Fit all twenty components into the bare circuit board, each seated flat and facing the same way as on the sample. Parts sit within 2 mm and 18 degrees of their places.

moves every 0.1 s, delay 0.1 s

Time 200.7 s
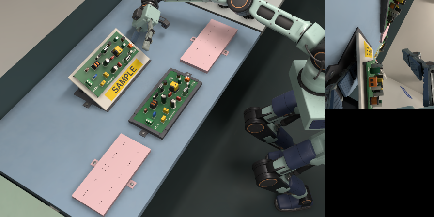C554 R477774512481517403561425475100e572745549

R505493498
hold
R501499499
hold
hold
R502501499
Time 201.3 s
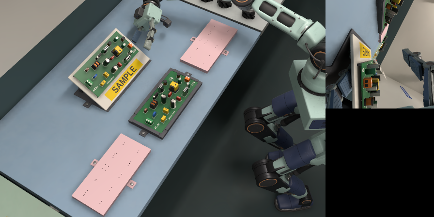C554 R479772511481517403561425475101e574742551

R503503498
R505504497
R505504497
hold
R502502499
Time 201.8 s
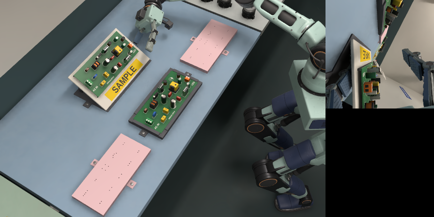C554 R480773510480516403562425475100e575741552

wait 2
R501502500
R500503501
R499503502
R498504503
hold
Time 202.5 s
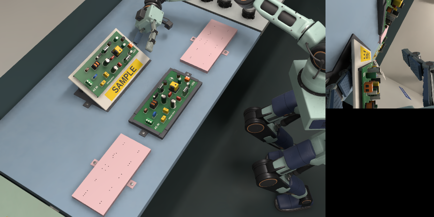C554 R480774511481516403562426475100e574742551

R500502501
hold
hold
R498498498
R497497497
